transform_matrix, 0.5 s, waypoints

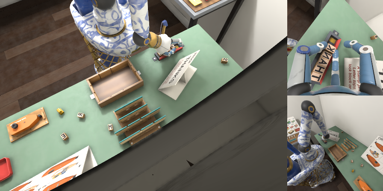R 349 191 38, 8 71 -70, 100 -4 8, 33, tips 0 -31 146, 30 17 147, -7 5 147. Camera 737 -255 736, -34 21 -91, 59 81 -3
matrix: -0.031 0.996 0.082 0.349 0.700 -0.037 0.713 0.191 0.713 0.079 -0.696 0.038; gripper: 0.033; thumb: 0.000 -0.031 0.146; index: 0.030 0.017 0.147; middle: -0.007 0.005 0.147

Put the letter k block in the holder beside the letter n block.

matrix: -0.030 0.996 0.083 0.349 0.701 -0.038 0.712 0.188 0.713 0.080 -0.697 0.033; gripper: 0.031; thumb: 0.000 -0.029 0.146; middle: -0.008 0.003 0.146
